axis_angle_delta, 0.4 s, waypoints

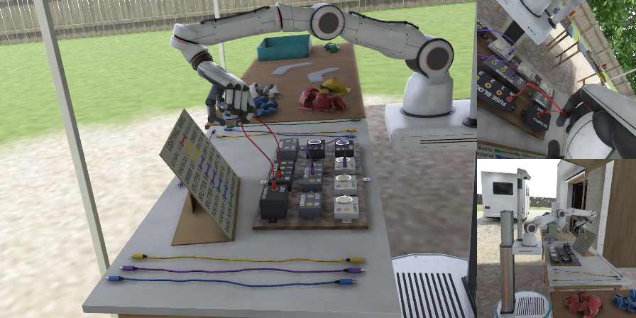R 650 299 245, 6 30 -95, -98 20 0, 16, tips 24 41 154, 24 93 156, 9 62 106, -14 57 94, -30 55 85. Base. Camera 318 1668 687, 21 -91 -36, -98 -18 -11

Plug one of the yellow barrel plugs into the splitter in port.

position: 1.0 0.0 0.3; rotation: -0.83 0.20 0.51 0.1; gripper: 3.5; thumb: -0.4 -1.3 0.9; index: -0.2 1.3 0.9; middle: 0.0 0.0 0.0; ring: 0.0 0.0 0.0; little: 0.0 0.0 0.0
